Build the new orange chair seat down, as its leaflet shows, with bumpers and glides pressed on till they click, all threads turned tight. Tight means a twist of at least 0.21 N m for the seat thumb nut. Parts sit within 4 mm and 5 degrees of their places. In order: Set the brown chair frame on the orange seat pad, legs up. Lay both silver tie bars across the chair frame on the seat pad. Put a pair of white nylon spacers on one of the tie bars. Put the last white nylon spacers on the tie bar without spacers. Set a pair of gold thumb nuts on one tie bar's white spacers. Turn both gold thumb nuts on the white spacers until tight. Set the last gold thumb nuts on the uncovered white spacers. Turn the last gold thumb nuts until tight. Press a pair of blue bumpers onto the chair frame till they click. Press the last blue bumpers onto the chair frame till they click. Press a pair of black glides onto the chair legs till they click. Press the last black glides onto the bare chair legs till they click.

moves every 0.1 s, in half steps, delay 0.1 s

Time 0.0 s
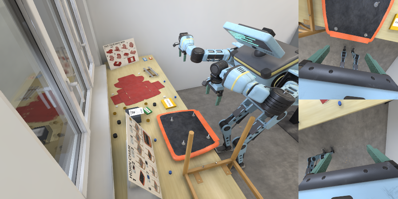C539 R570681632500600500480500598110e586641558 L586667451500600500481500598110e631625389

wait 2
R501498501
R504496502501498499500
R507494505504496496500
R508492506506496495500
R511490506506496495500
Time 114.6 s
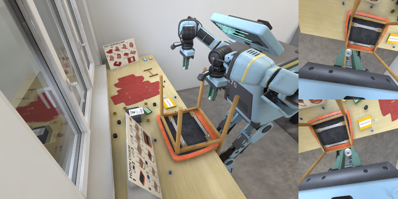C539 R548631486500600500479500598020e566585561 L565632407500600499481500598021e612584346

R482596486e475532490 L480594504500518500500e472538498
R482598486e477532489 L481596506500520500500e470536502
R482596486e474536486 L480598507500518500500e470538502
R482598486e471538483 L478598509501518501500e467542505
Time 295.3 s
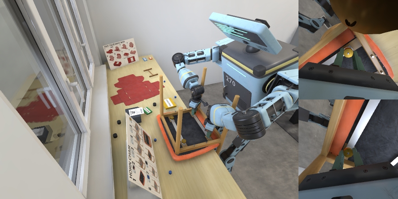C539 R571725479500600500431500427027e548647549 L583724425500600499434499425027e587627361

R500500500501582501500 L500500500499582499500
R500500500499558501500e505512506 L500500500500558500500e492476518
R500500500499532501500 L500498500500532500500
hold
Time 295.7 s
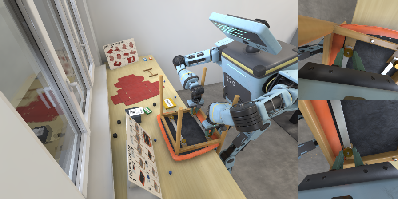C539 R571725479500600500402500481027e550652551 L583724425499600499403499477027e585622365

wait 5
L500496500
hold
hold
R500500500501486501511 L500496500500486500511
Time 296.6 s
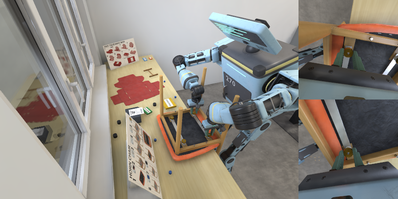C539 R571725479500600500401500486027e550652551 L583724425499600499402499481027e584621366

R500500500500470500500 L500496500500470500500
R500500500500450500500 L500496500500450500500
R501502501500430500500 L501502499500430500500
R501500499500416500500 L500502500500416500500
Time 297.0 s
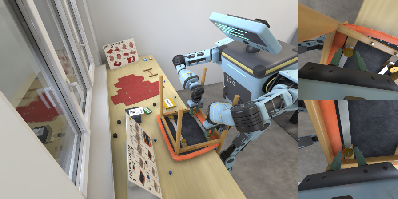C539 R571725479500600500409500458038e549651551 L583724425500600499411499454038e585623364

R500500500500408500500e490470485 L500500500500408500500
R500500500500406500500 L500500500500406500500
R500500500500406500500 L500500500499406501500
R500500500501406499500 L500502500499406501500
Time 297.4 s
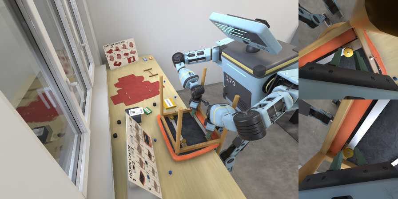C539 R571725479500600500457500410038e547645548 L583724425500600499461499408038e588629360

R500498500501406499500e490468482 L500500500501406501500
R500498500500406500500 L500500500501406501500e512524487
R499498499500406500500 L500500500499406501500
R500500500500408500500 L500500500499408501500
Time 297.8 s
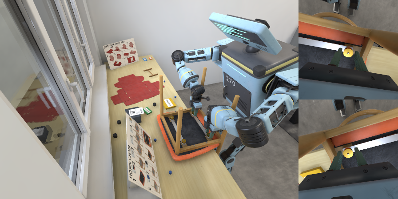C539 R571725479500600500526500404038e545639545 L583724425500600499530499405038e591635357

R500502500500412500500 L500502500500412500500
R500500500500428500500 L500500500500428500500
R500498500501450499500 L500500500500450500500e504508496
R500500500501474499500 L500500500500474500500
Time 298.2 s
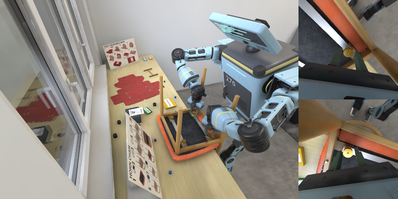C539 R571725479499600500576501435038e544634542 L583724425500600499578499438038e593641355

hold
R500500500
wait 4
L500502500
hold
